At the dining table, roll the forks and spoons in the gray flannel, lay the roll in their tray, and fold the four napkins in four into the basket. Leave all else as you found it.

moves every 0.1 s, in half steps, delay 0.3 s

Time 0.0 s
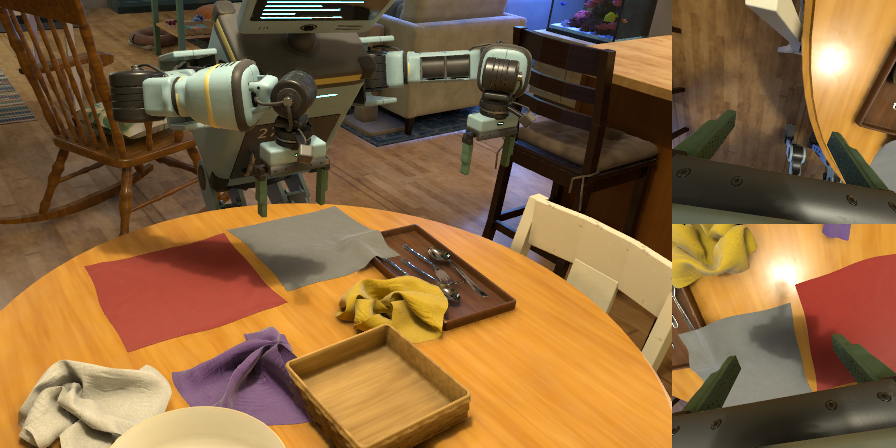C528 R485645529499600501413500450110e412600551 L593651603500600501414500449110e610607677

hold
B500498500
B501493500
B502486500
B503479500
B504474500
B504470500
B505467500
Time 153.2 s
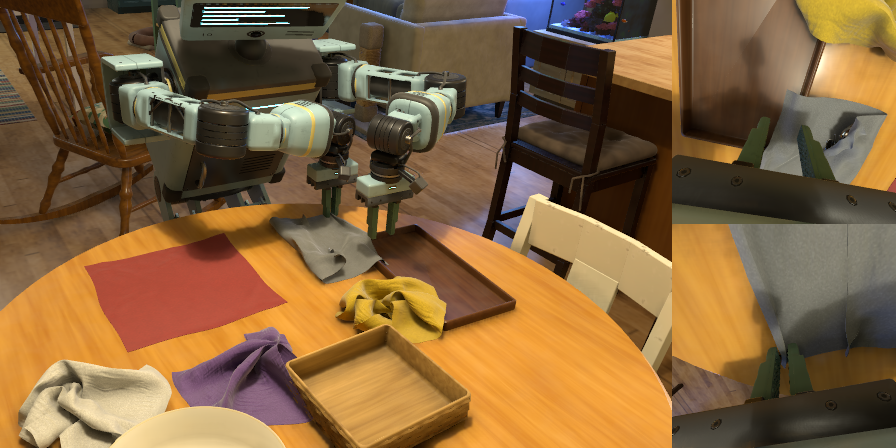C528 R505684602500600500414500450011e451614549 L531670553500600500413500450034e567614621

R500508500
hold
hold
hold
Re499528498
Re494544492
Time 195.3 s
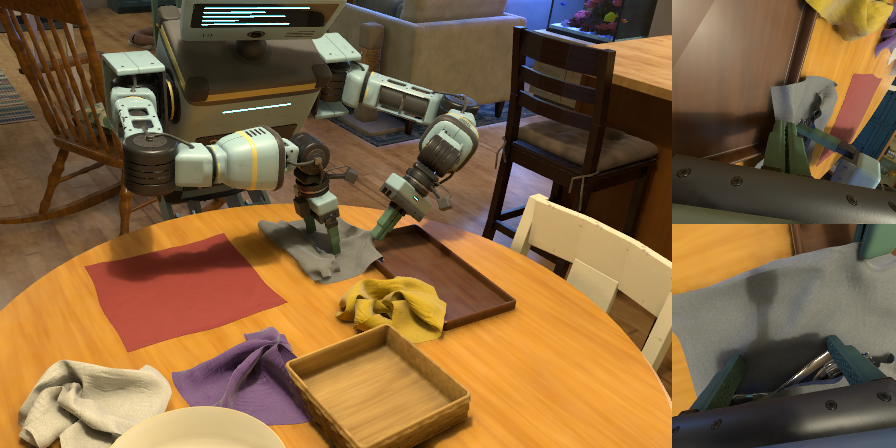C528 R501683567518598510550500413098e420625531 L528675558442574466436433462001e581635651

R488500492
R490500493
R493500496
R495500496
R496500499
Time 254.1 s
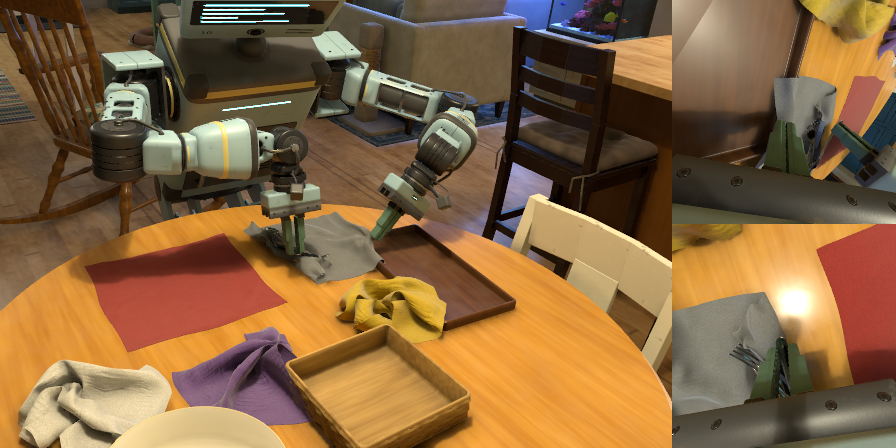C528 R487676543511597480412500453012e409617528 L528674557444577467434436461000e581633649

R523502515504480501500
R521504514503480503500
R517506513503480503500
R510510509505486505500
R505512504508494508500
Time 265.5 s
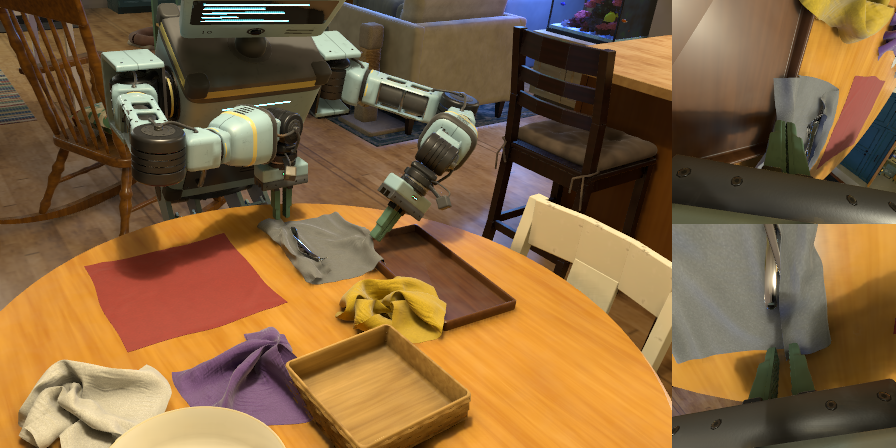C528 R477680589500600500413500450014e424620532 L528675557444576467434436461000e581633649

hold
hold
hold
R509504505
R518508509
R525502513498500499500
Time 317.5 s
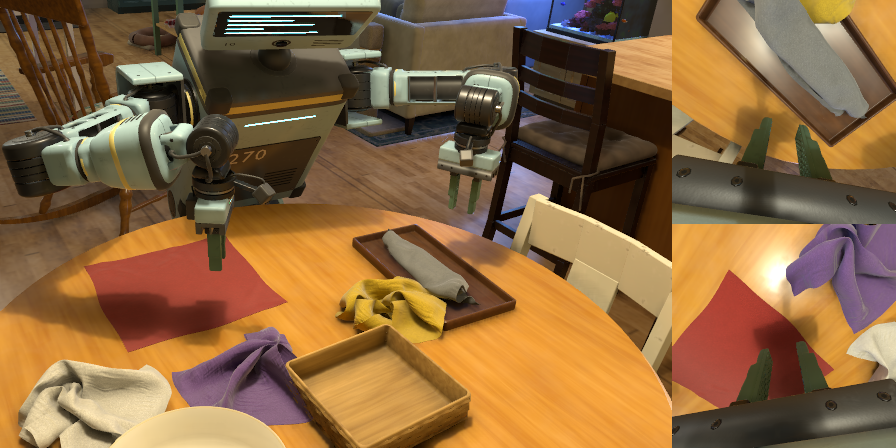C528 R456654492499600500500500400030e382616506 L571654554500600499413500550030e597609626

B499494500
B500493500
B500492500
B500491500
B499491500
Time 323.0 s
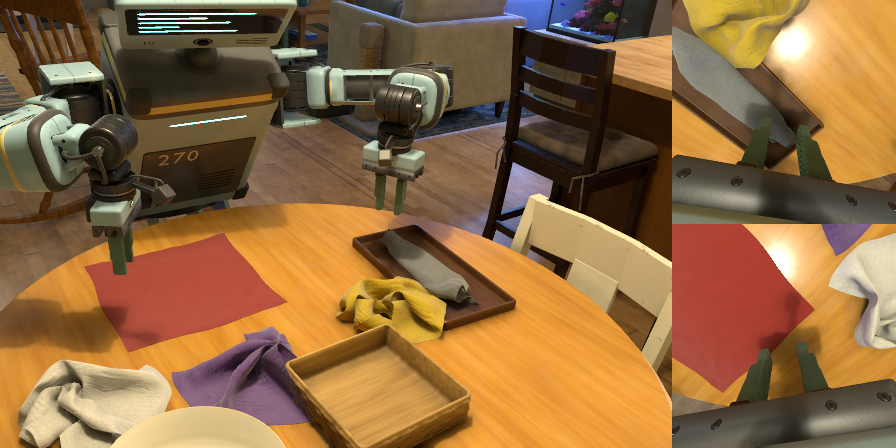C528 R418654487500600500500500400030e345616499 L532653548500600499413501550030e560609619

B500478500
B500473500
B500469500
B500466500
B499465500
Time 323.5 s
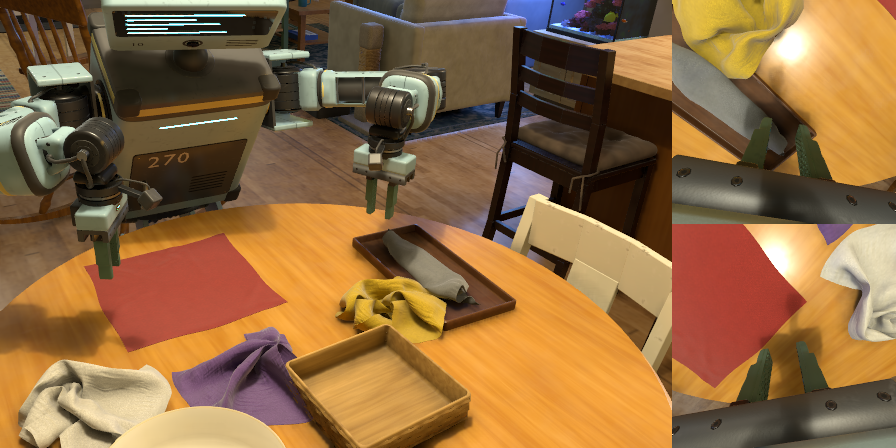C528 R412654482499600500500500400030e339616496 L527654543500600499413500550030e554609616

B500465500
B500467501
B500470501
B500474500
B500479500
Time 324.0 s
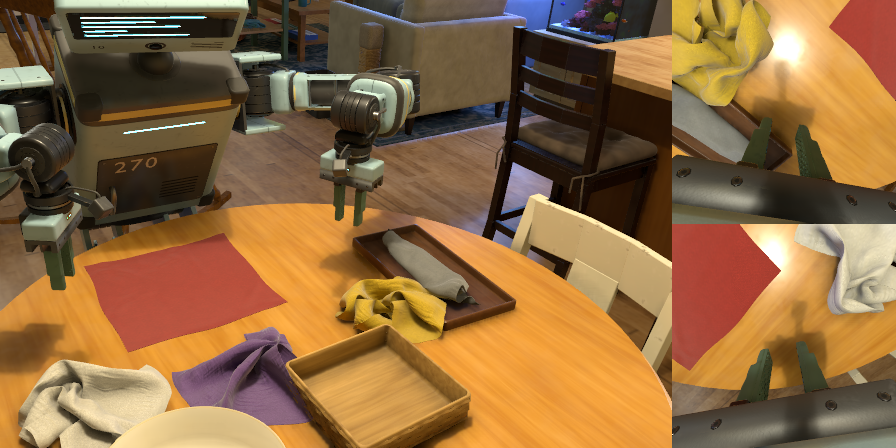C528 R396654473500600500500500400030e324616488 L511653534500600499413500550030e539609607

B500485500
B500492500
B502496500
B509492500
B518484500
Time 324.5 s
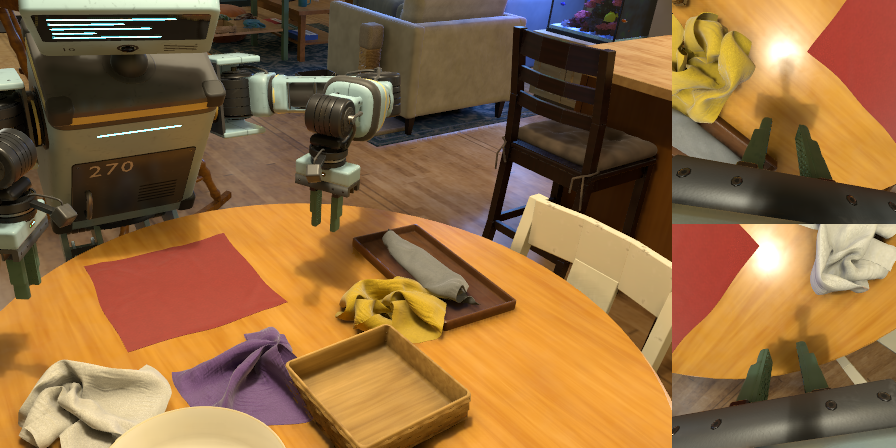C528 R386654467500600500501500400030e313616481 L501654528500600500413500550030e528609601

B525478500
B525477500
B519482500
B509491500
hold
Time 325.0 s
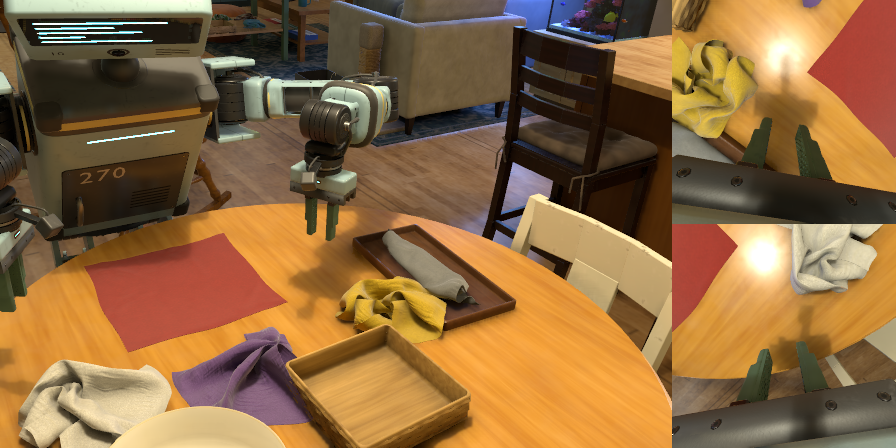C528 R384654456500600500501500400030e311616472 L499654518500600499413500550030e526609592

hold
hold
hold
hold
hold
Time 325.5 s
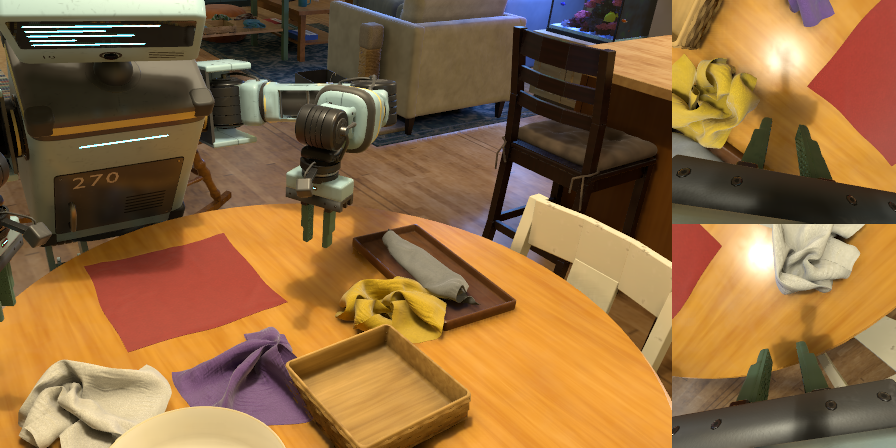C528 R383654452500600500501500400030e309616465 L498654514500600499413500549030e524609585

hold
R520506510500494500496 L492506498500506500496
R541512518500486500500 L483512493500514500500
R559520527500480500500 L476520491500520500500
R570524530500476500500 L474526490500524500500
R574530533500474500500 L472532490500526500500
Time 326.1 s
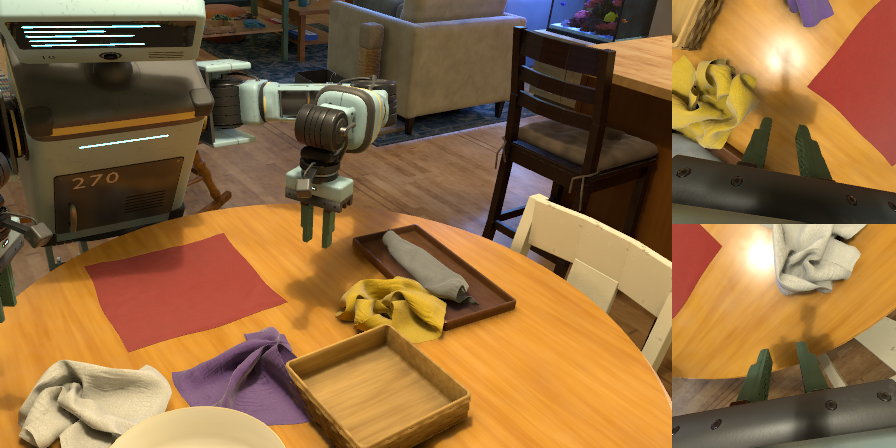C528 R384654452500600500501500400030e310616465 L498654513500600499413500550030e524609585

R572536533500474500500e567510490 L470534489500526500500
R570540532500474500500e564512493 L471538492500528500500
R570540532499474498500e566516496 L473542492500528500500
R568544532499474498500e563520499 L473546492500526500500
R562546530500476500500 L475546493500522500500
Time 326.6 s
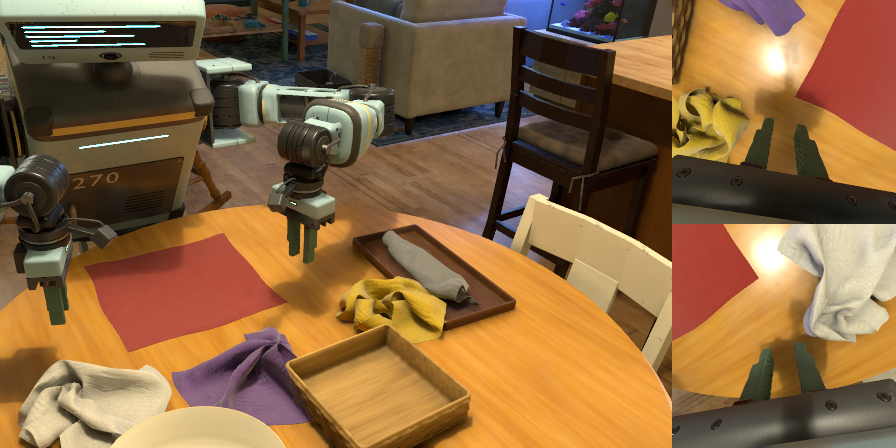C528 R402661461499600500524501403026e326619462 L490661510500600500427500568026e523612580

R552542523500480500500 L479542494500518500500
R540540520500484500500 L484540498500516500500
R531532515501490498500 L488532497500512500500
R522524510501492498500 L492524498500508500500
R511512505 L494512498
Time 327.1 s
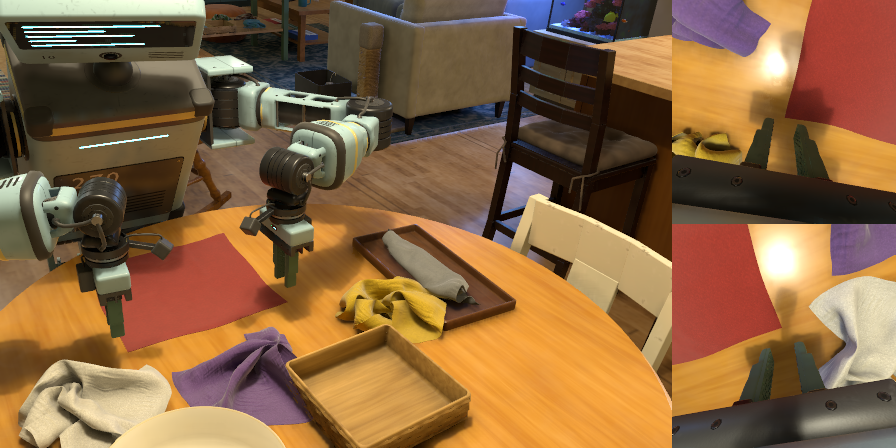C528 R419673469499600500545500411026e343624462 L484673509500600500444500583026e521617576

L498504499
R500500500
hold
hold
R500506500 L500506500
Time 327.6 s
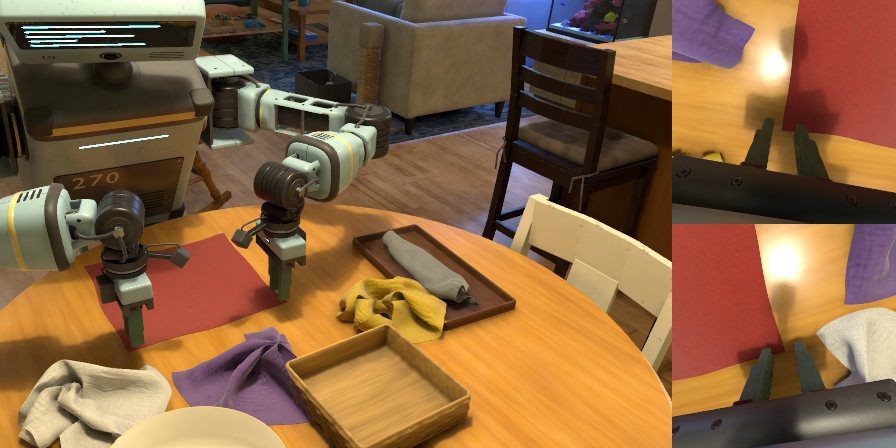C528 R424678472500600500550500414026e347627462 L481678508500600500450500586026e521620574

R499514502 L500514500
R499520502 L502520501e500502500
R500522500 L502522501
R500522500 L500520500
R502518501 L501518498
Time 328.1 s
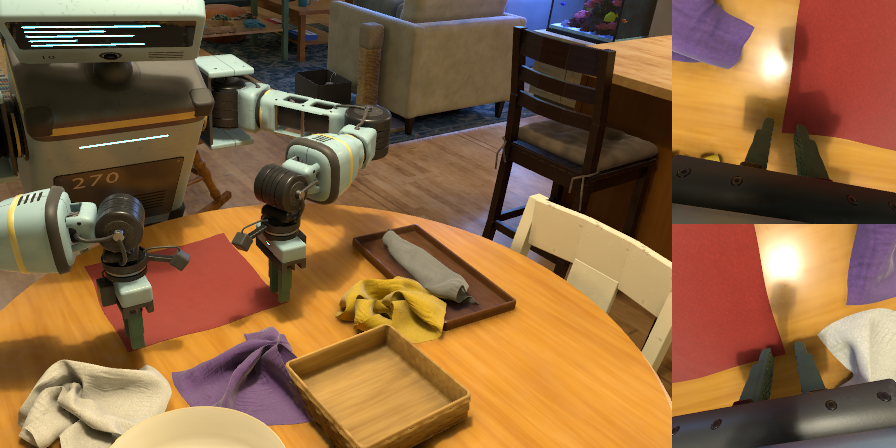C528 R424680472500600500550500414026e347628462 L482680508500600500449500586026e521621575

R502514501 L501514498
R500510500 L502510501
R499508502
L500506500
hold
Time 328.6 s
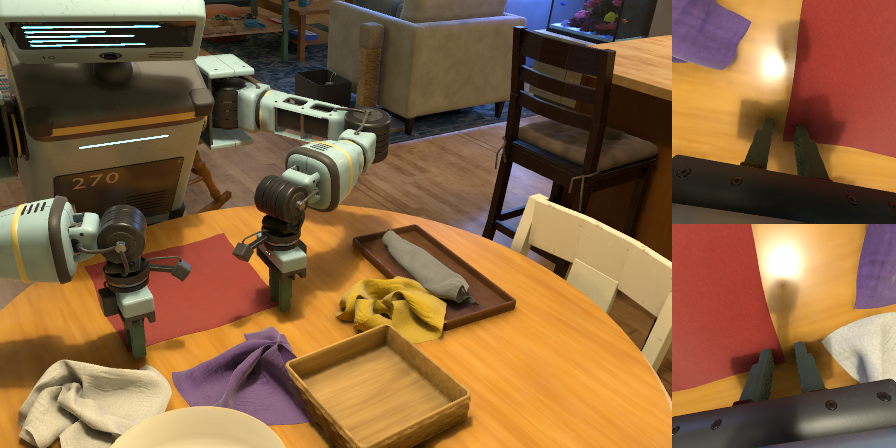C528 R424684472500600500550500414026e347630463 L482685508500600500449500586026e521622574

hold
R500508500500500500495 L500506500500500500495
hold
R500508500500500500495 L502506501500500500495
R500508500500500500495
R500508500500500500495 L502506501500500500495
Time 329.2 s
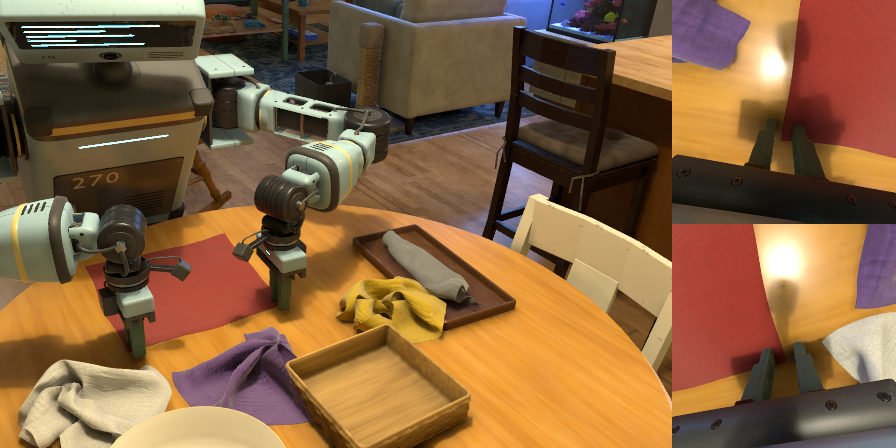C528 R424684472500600500550500414021e347631463 L482685508500600500449500586021e521622574

R501508498500500500495
R501508498500500500495 L502506501500500500497
R501508498500500500497
R501508498498500499497 L500506500500500500497
hold
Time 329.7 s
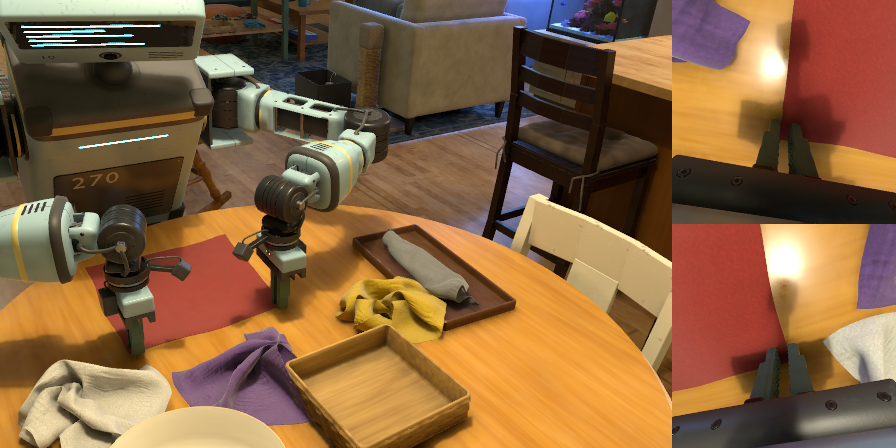C528 R424684472500600500550500414012e347631463 L482685508500600500449500586011e521622574

R500508500500500500497 L500508500500500500497
hold
hold
hold
hold
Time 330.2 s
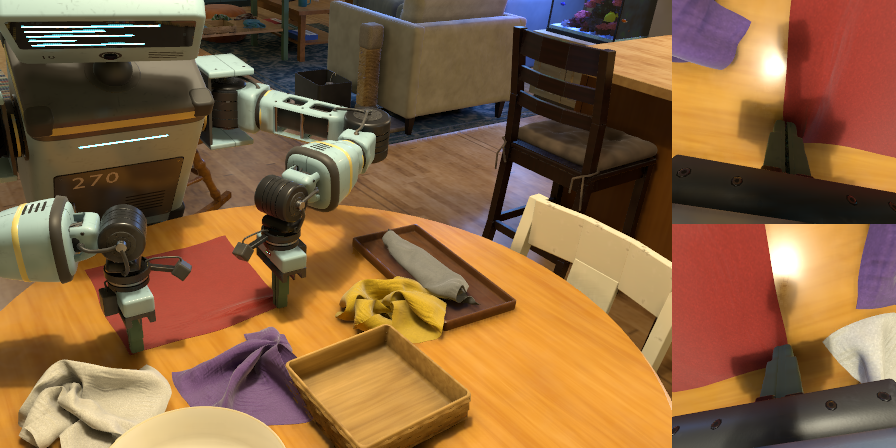C528 R424684472500600500550500414000e347631463 L482685508500600500449501586001e521622574

L500508500500500500504
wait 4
R498500499
R498494499
R500490500
R500488500
hold
hold
hold
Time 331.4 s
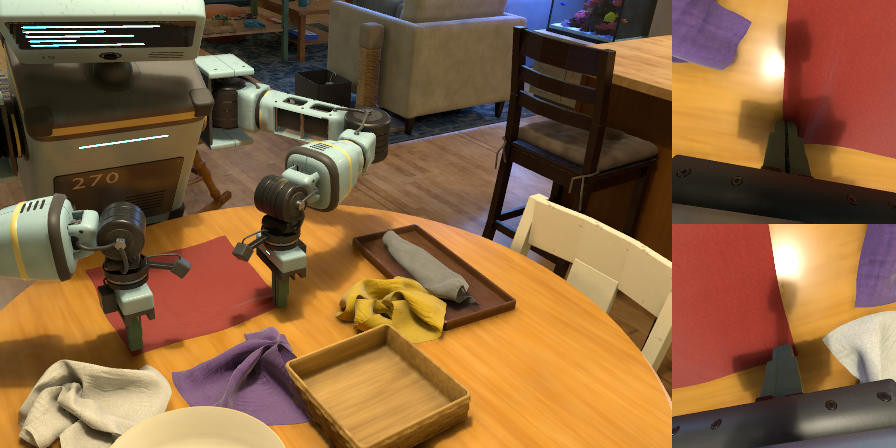C528 R424683472500600500550500414000e347630463 L482685508500600500449501586001e521622574

R500500500500500500522
R499500502
R499500504
R498502506
Re498494499
R497500503
